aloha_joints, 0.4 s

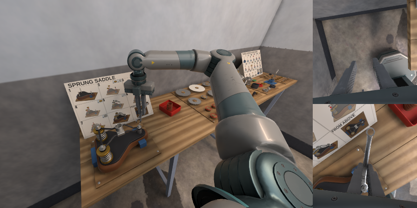R joints 111 52 -99 114 -75 93 -68, 531 -280 120, -1 0 -100, -78 -63 1, 13. L joints 109 50 -86 108 108 -103 53, 543 277 183, 0 0 -100, -14 -99 0, 44. Torso joints 573. Base. Head -38 35. Camera 125 -55 486, 64 -51 -57, -62 -79 0
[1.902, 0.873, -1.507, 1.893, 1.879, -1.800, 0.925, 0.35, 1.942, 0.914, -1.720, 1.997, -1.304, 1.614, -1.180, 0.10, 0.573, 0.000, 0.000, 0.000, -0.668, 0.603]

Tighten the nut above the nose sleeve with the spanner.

[1.902, 0.873, -1.507, 1.892, 1.880, -1.800, 0.924, 0.35, 1.917, 0.922, -1.721, 2.010, -1.327, 1.595, -1.217, 0.00, 0.574, 0.000, 0.000, 0.000, -0.667, 0.603]
